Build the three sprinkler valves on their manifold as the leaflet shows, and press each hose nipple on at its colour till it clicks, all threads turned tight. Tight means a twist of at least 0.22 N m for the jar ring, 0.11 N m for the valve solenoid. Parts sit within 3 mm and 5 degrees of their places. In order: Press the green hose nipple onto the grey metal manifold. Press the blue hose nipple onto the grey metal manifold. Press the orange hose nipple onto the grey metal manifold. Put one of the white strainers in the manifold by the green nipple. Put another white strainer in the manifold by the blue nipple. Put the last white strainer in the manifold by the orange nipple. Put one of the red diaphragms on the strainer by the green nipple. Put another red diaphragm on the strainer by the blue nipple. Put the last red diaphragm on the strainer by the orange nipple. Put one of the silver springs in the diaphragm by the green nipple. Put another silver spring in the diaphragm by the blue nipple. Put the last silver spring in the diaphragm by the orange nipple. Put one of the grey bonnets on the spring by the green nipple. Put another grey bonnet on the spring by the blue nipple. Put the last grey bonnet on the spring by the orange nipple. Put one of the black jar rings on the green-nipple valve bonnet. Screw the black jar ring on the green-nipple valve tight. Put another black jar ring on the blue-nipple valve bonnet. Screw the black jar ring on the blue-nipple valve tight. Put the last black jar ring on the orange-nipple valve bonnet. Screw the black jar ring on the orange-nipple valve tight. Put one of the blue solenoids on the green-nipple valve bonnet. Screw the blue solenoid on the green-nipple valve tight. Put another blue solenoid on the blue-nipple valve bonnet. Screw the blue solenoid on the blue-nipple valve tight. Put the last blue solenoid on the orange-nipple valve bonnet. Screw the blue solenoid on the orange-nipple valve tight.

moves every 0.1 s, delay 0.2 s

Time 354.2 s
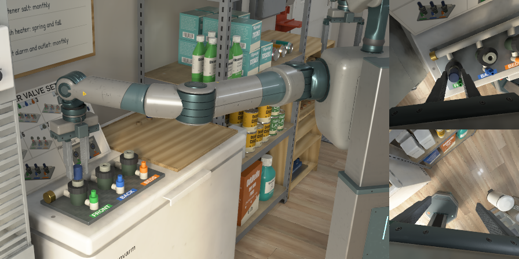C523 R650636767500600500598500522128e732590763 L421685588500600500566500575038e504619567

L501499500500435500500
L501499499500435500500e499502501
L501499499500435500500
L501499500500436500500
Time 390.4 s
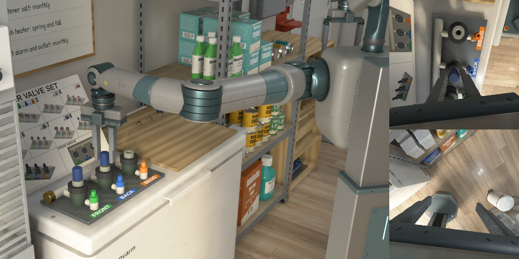C523 R650636767500600500598500522128e732590763 L438685612500600500597500478038e507616563

L501498499500436500500e500495501
L502499500500436500500
L501499499500435500500
L501499499500435500500e500495501
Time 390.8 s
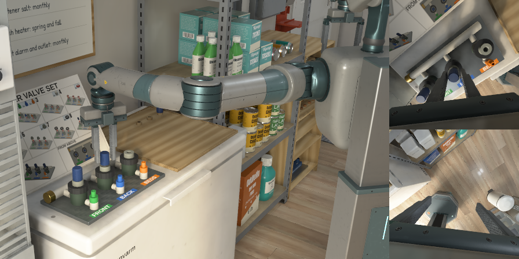C523 R650636767500600500598500522128e732590763 L438685612500600500577500564038e507614564

L501498499500435501500
L502499500500436501500
L502499500500436500500e500496501
L501499500501435500500
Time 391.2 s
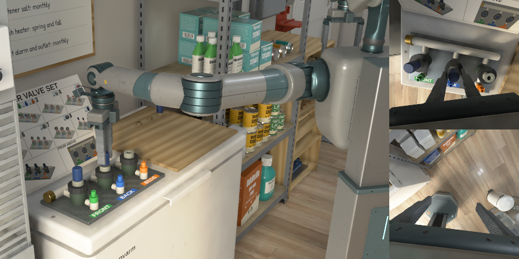C523 R650636767500600500598500522128e732590763 L438685612500600499505501600038e508611564

L500499499501435500500
L501499499500435500500
L502498499500436500500e499494502
L501498499500436500500
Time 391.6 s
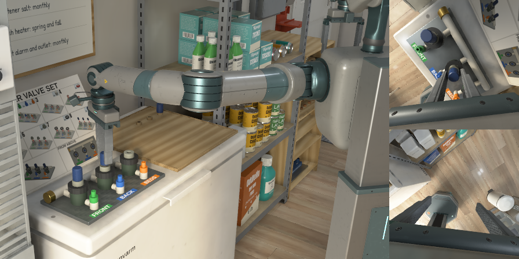C523 R650636767500600500598500522128e732590763 L437685612500600500438500578038e508610564

L501498499500436501500
L501499499500435501500
L502499500500435500500e501490502
L501499500501439500500
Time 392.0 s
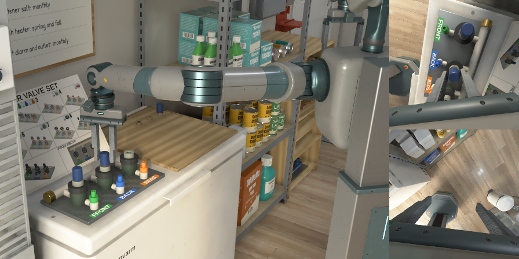C523 R650636767500600500598500522128e732590763 L438685612500600500400500498038e508605565

L501499499500458500500
hold
hold
hold
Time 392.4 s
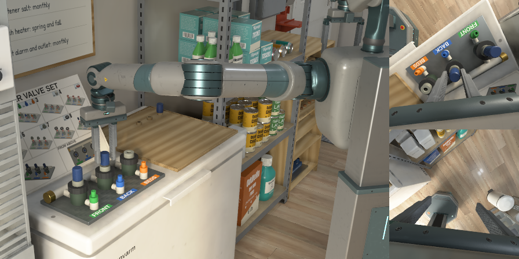C523 R650636767500600500598500522128e732590763 L438685612500600500417500444038e507603566

hold
L501499499500500501485
hold
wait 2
L502498500501512500500
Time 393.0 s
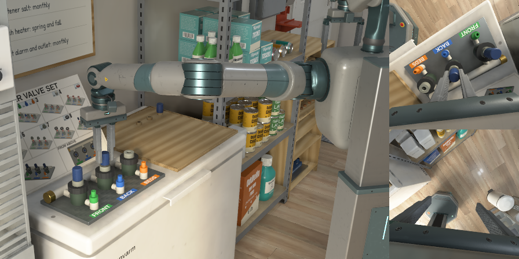C523 R650636767500600500598500522128e732590763 L437685612499600500417499444027e508603566

L502498500500534500500
L502499500500553500500e498513498
L502499500500562499500
L502499500500564499500
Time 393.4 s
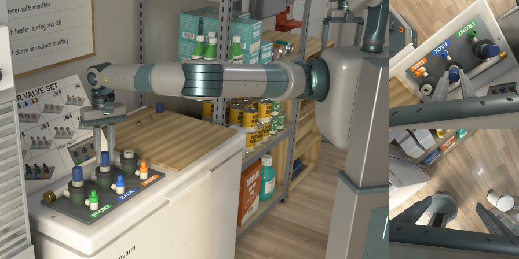C523 R650636767500600500598500522128e732590763 L437685612499600500406499466027e508604565

L502499500500565500500
L502499500500565500500
L502498500500565500500e498512499
L502498500500564500500
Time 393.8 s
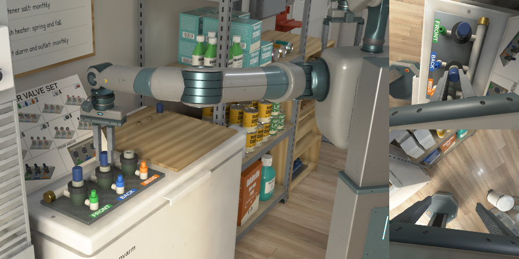C523 R650636767500600500598500522128e732590763 L437685612499600500406500535027e508607565

L502498500500564500500
L502498500500564500500
L502498500500565500500e497508501
L502498500500565500500
